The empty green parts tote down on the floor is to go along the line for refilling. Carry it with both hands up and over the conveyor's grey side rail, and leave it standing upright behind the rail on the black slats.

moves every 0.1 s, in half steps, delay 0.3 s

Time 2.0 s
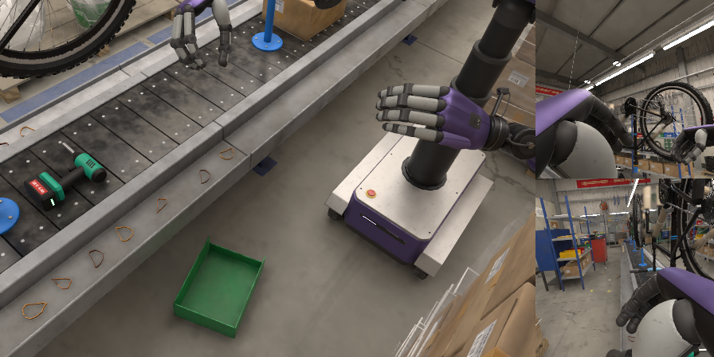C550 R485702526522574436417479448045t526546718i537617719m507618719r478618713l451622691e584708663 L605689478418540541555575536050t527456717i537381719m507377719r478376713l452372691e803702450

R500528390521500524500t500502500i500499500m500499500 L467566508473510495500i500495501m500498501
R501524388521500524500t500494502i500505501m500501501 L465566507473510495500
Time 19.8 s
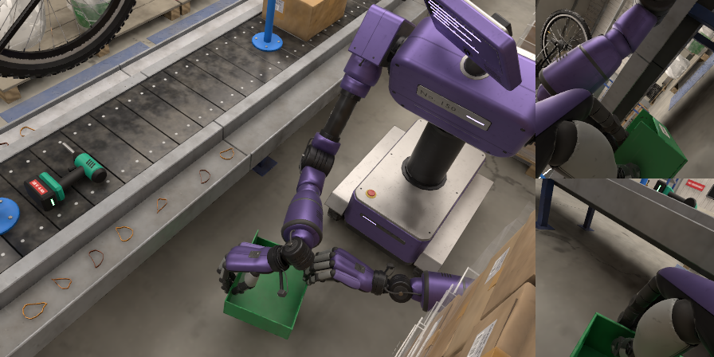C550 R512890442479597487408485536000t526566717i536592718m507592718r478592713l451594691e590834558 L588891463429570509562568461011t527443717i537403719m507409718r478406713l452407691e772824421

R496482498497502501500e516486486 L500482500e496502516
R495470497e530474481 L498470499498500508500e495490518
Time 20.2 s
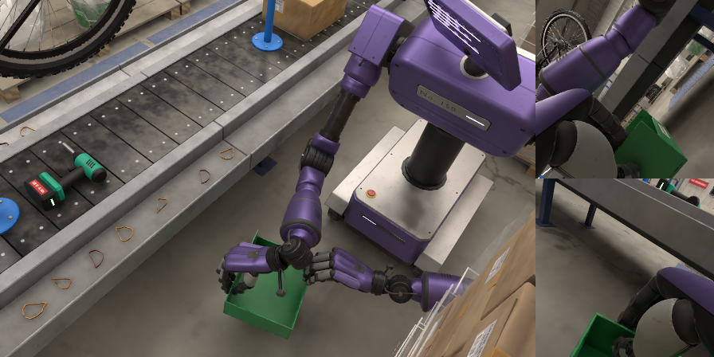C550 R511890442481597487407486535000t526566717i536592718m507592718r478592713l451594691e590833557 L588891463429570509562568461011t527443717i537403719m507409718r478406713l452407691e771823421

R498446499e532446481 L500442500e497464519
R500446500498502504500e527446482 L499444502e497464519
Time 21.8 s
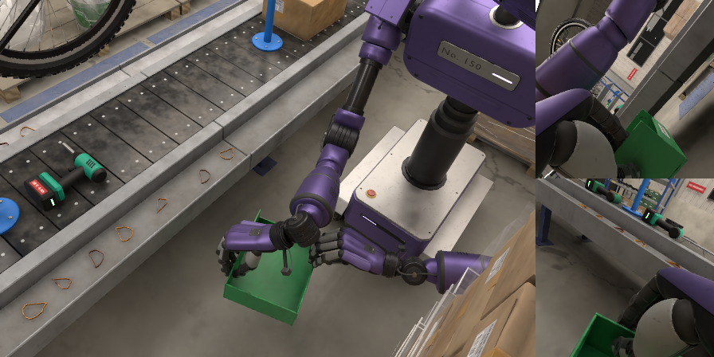C550 R511852441480597486407486535000t526566717i536592718m507592718r478592713l451594691e606795552 L587854462429569509562569461011t527443717i537403719m507409718r478406713l452407691e771786425

R501464503e506434483 L502460505e492472525
R501472503e505432482 L504468506e491476531
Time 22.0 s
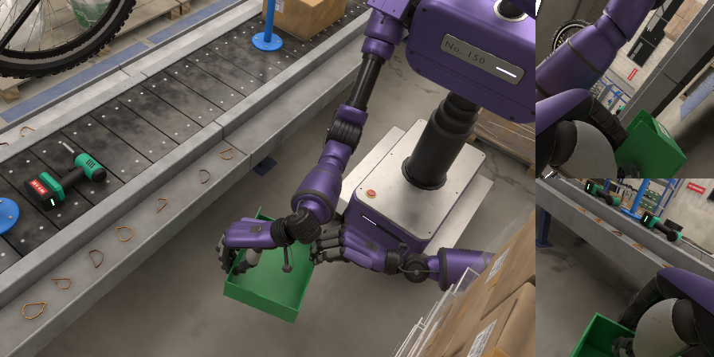C550 R511848441481597487407486535000t526566717i536592718m507592718r478592713l451594691e608789552 L588849462428569509562569461011t527443717i537403719m507409718r478406713l452407691e771781426

R503486504e503448481 L504482505e492492529
R503498504500502500500e500472482 Le493508523
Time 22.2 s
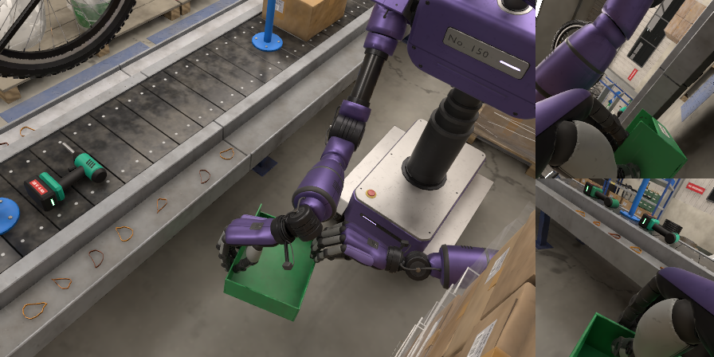C550 R511844441481597487407486535000t526566717i536592718m507592718r478592713l451594691e609784552 L588845463429569509562568461011t527443717i537403719m507409718r478406713l452407691e771776427

R501504503 L503500504
hold
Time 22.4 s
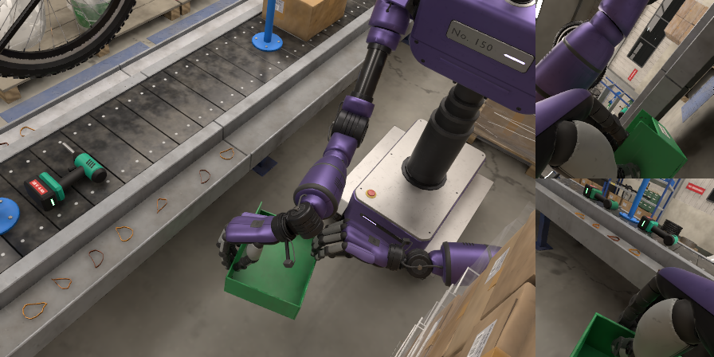C550 R511842441481597487407486535000t526566717i536592718m507592718r478592713l451594691e611778551 L588842463429569509562568461011t527443717i537403719m507409718r478406713l452407691e771772428

L499488502
hold
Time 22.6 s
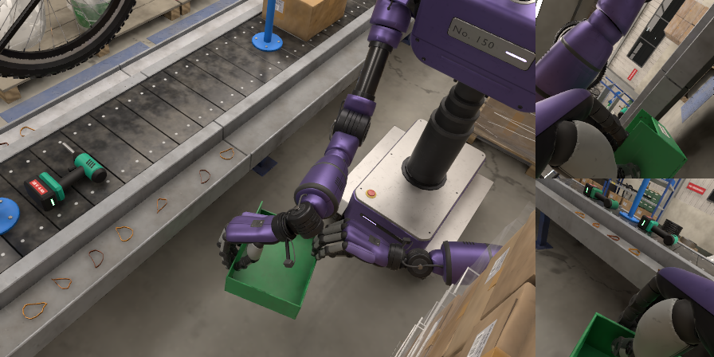C550 R512843442482597488407487535000t526566717i536592718m507592718r478592713l451594691e612776551 L588843463429570509562568461011t527443717i537403719m507409718r478406713l452407691e770770429

R502492501 L504488502499500506500
R509472500e483490494 L511470501
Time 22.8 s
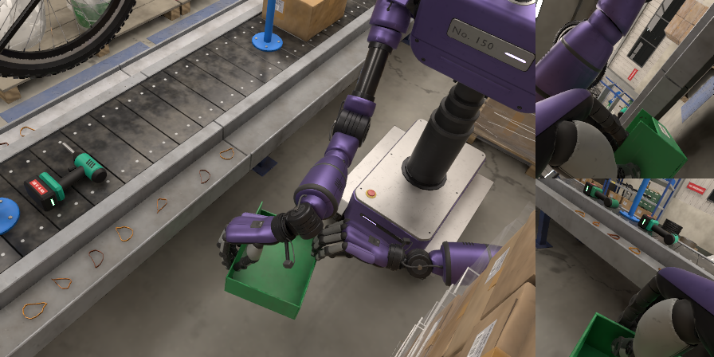C550 R511843442481597487407487535000t526566717i536592718m507592718r478592713l451594691e612777551 L588843463429570509562568461011t527443717i537403719m507409718r478406713l452407691e771771429

R516448499e472490497 L518446500
R514428494e457480496 L515426497
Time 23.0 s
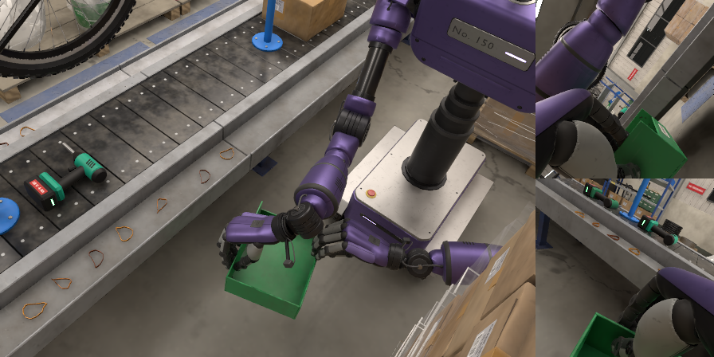C550 R511843442481597487407487535000t526566717i536592718m507592718r478592713l451594691e612777551 L588843463429570509562568461011t527443717i537403719m507409718r478406713l452407691e771771429

R507420490e440468490 L509416491
R491410487e421454484 L494408490
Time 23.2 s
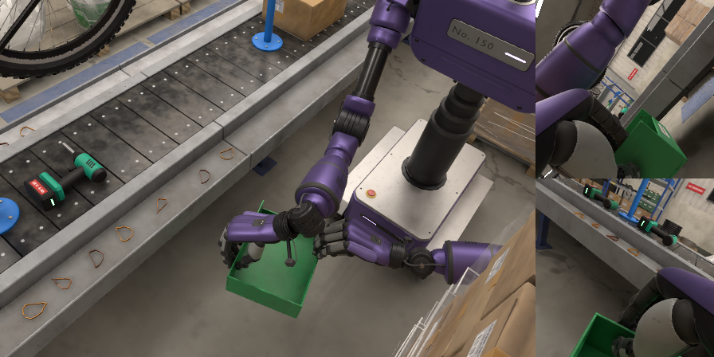C550 R513840442481597487407486535000t526566717i536592718m507592718r478592713l452594691e612777552 L590840463429570509562568462011t527443717i537403719m507409718r478406713l452407691e772770428

R475402492499502497500e404444485 L480398490t500477493m501505497r501506497
R456400502e408442487 L461396502
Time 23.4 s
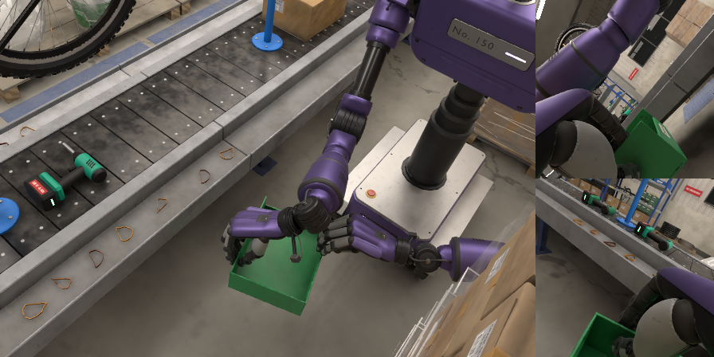C550 R515832441479597487408485535000t526566717i536592718m507592718r478592713l451594691e609778553 L591832463429570508562568461011t527443717i537403719m507409718r478406713l452407691e775767425

R442404517e429452490 L447402516
R433416535498502495500e445466499 L437412535
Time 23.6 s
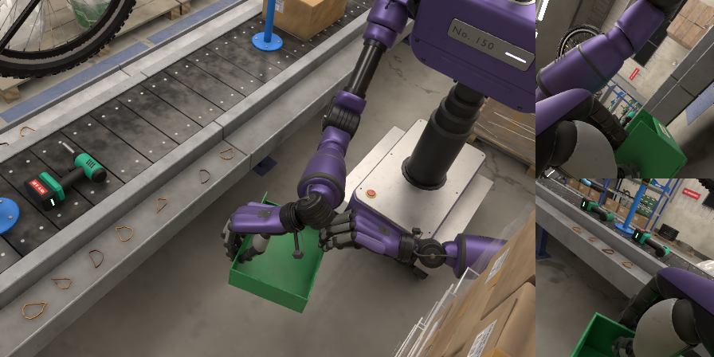C550 R514823439478597487408484535000t526566717i536592718m507592718r478592713l451594691e602775554 L590823461429570508562568462011t527443717i537403719m507409718r478406713l452407691e776762421

R429426551 L434422550498504508500
R431436566 L434432563
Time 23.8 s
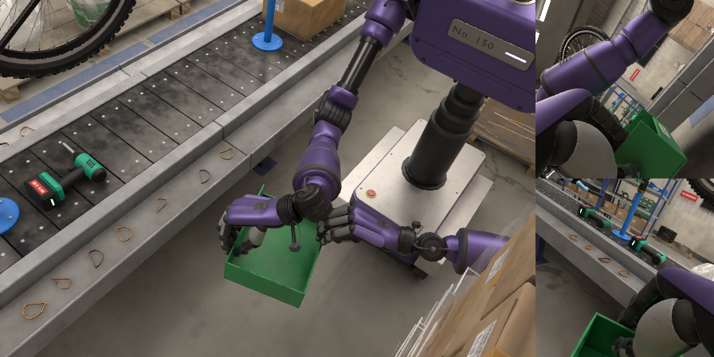C550 R509813440478597487408484535000t526566717i536592718m507592718r478592713l451594691e592770554 L585813462429570509562568462011t527443717i537403719m507409718r478406713l452407691e773756416

R432446575498504499500 L437442571500502509500
R436456582 L442450578500502509500
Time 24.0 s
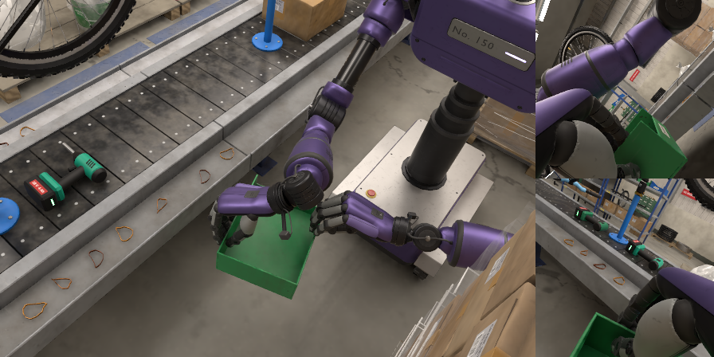C550 R502804444480597488408486536000t526566717i536592718m507592718r478592713l451594691e586768555 L579805466429570509562568461010t527443717i537403719m507409718r478406713l452407691e766752414

R438460587499506502500e458500542 L443456581
R440464591e458500546 L446460585499504511500
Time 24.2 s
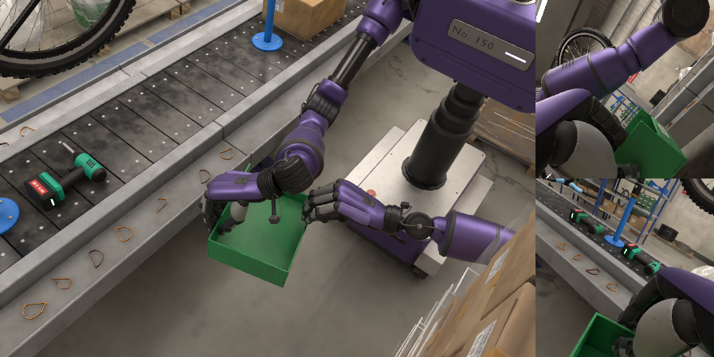C550 R495798452481597487407486535000t526566717i536592718m507592718r478592713l452594691e581768559 L572799472430571510562567460010t527443717i537403719m507410718r478406713l452407691e758748413

R443468594499508502500e463502546 L448464588
R446474596e474506543 L453470588500504509500
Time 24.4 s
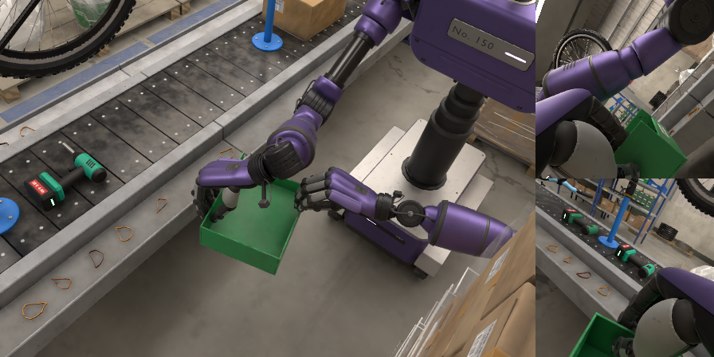C550 R488794460481597487408487536000t526566717i536592718m507592718r478592713l452594691e577769564 L565794480430571511562567460010t527443717i537403719m507410718r478406713l452407691e750748415

R447478599502508501500e484510539 L455472592500504509500
R449480600502508501500 L455472592500504509500
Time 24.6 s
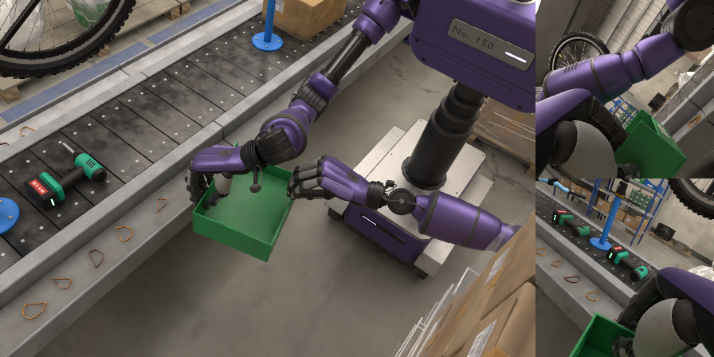C550 R482791470480597486408487537000t526566717i536592718m507592718r478592713l452594691e573770571 L559791489430570511561568459010t527443717i537403719m507410718r478406713l452407691e742748417

R453480602502508501500 L458478591500504509500
R454484602502508501500 L461478590500504509500
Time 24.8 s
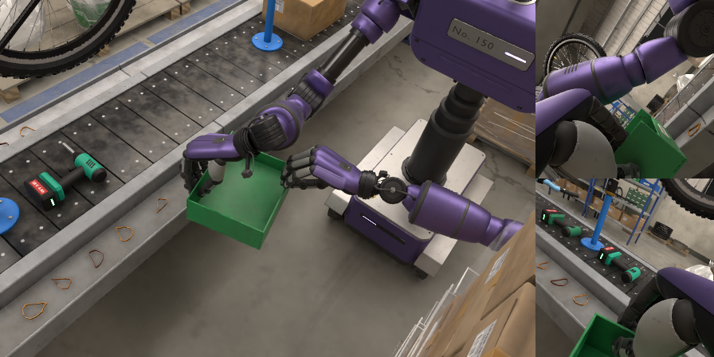C550 R477788480480597487409487538000t526566717i536592718m507592718r478592713l452594691e570772578 L554789498430570512561568458010t527443717i537403719m507410718r478406713l452407691e735749421

R456486603502510501500 L463480591500506509500
R456488603502510501500e477502553 L463484591500506509500
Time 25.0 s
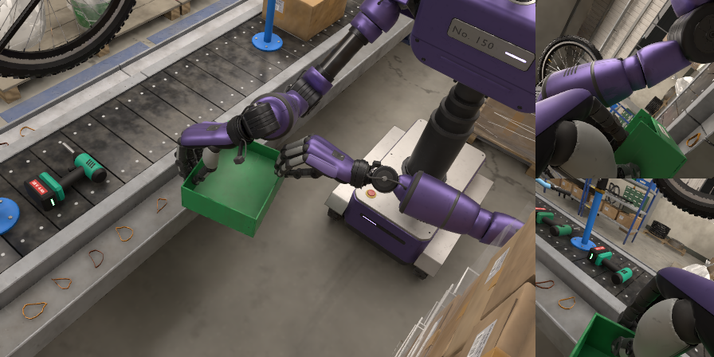C550 R472786491480597487409487540000t526566717i536592718m507592718r478592713l452594691e568773583 L549787508430571513560567457010t527443717i537403719m507410718r478406713l452407691e728749425

R457490606502510501500e478502556 L465486590502506510500
R459490607502510501500t504524492l499500500e483502554 L468486589502506510500
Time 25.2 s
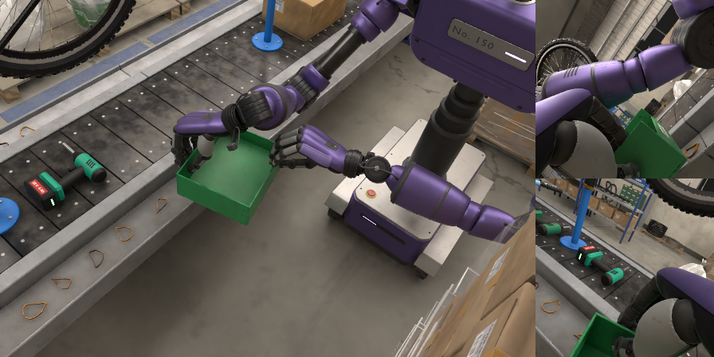C550 R467785501480597487410487541000t526566717i536592718m507592718r478592713l452594691e566775590 L545785517431571515560567456010t527443717i537403719m507410718r478406713l452407691e721749429

R462492606500510500500e487502552 L469486587500506509500
R462494606502512501500e487500552 L469488587500508509500
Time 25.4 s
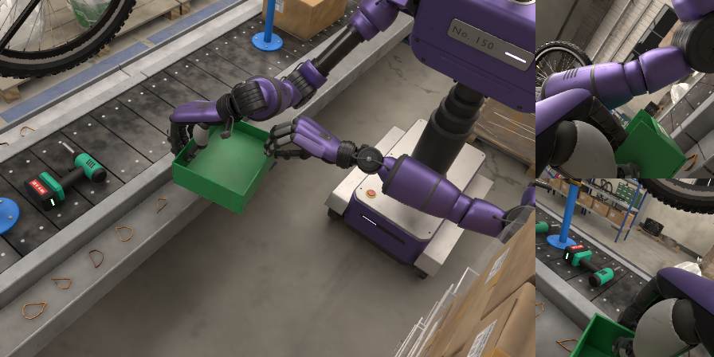C550 R463784512480597488411487543000t526566717i536592718m507592718r478592713l452594691e564776597 L541785527431571516559567455010t527443717i537403719m507410718r478407713l452407691e714749434

R463498607502512501500e490500551 L471492588500508509500
R465498608502512501500e492500550 L472494585502508510500
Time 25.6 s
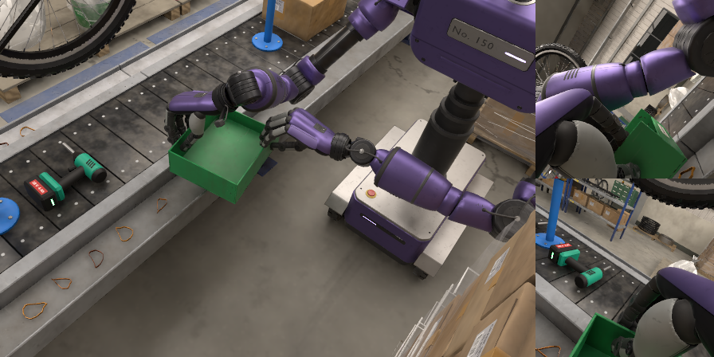C550 R459783523479597488412487545000t526566717i536592718m507592718r478592713l451594691e562777605 L537784536431570518557568454010t527443717i537403719m507410718r478406713l452407691e708749439

R467498609502512501500e493500548 L474494586502508510500
R470502608502514501500e496500547 L475496584503510508500
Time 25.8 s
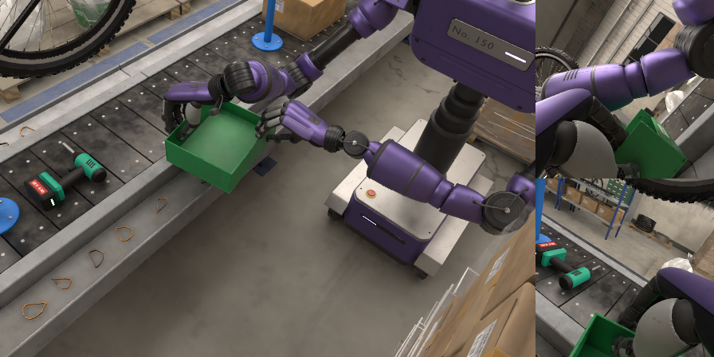C550 R455783535479597489413487548000t526566717i536592718m507592718r478592713l451594691e561777612 L534783545432570520556567452010t527443717i537403719m507410718r478407713l452407691e702748444

R470506608502514501500l501500500e499500547 L476500582501510507500
R471508609502514501500e500498545 L476500578502510510500
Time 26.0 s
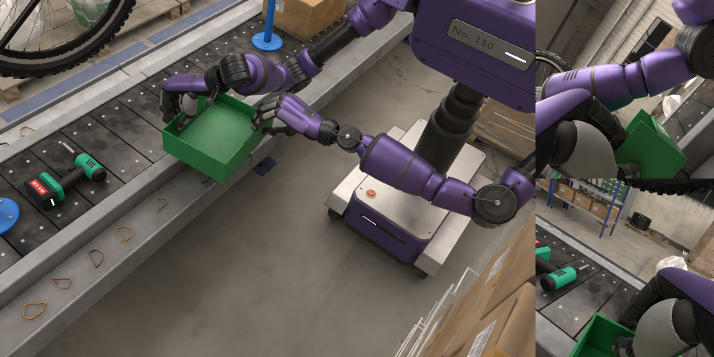C550 R451783546479597489415487551000t526566717i536592718m507592718r478592713l451594691e561778620 L531783554432570522554568450010t527443717i537403719m507410718r478406713l452407691e697747449

R473508605502516501500e501500541 L480504575502510510500
R477514598502516501500e504500536 L481508569503510508500
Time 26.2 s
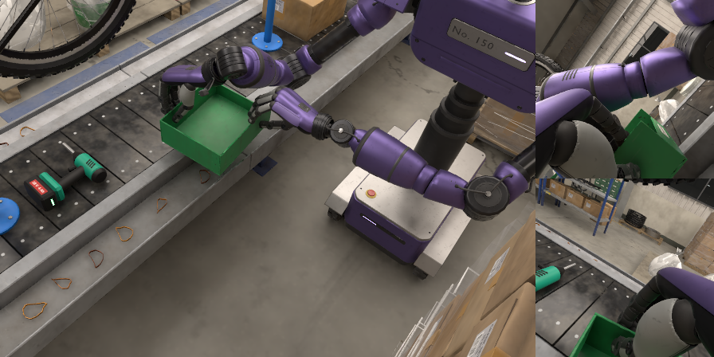C550 R448783557478597490417487554000t526566717i536592718m507592718r478592713l451594691e561778626 L528784562433570525552568448010t527443717i537403719m507410718r478407713l452407691e691745454

R479516590502514501500e504500531 L483512563501510507500
R482520579502512501500 L487514556501508507500
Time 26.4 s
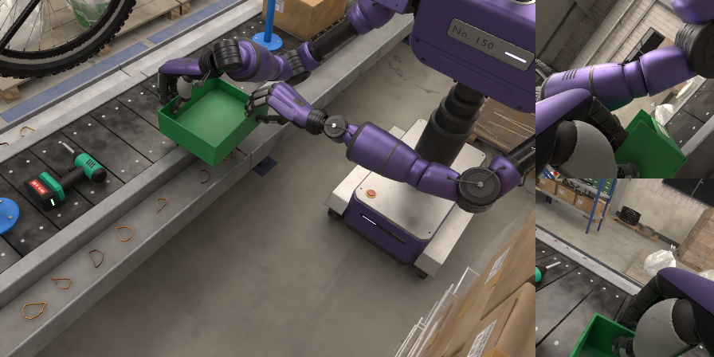C550 R445784569478597491419487557000t526566717i536592718m507592718r478592713l451594691e561778633 L525785570434570527550568446010t527443717i537403719m507410718r478407713l452407691e686743460

R485526564 L491520549
R490532546 L493526539503502508500
